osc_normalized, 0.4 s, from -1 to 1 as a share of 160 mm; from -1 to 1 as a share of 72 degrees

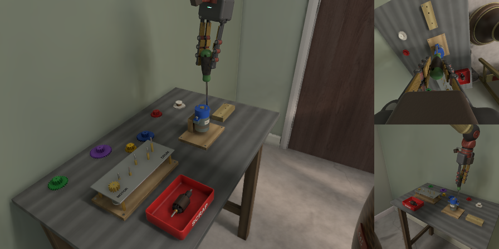R 617 -362 263, 11 14 -98, -85 52 -2, 33. Camera 440 419 550, 26 -80 -55, -96 -29 -3

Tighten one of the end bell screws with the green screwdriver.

[0.009, 0.009, 0.002, -0.092, 0.063, -0.047, 0.99]
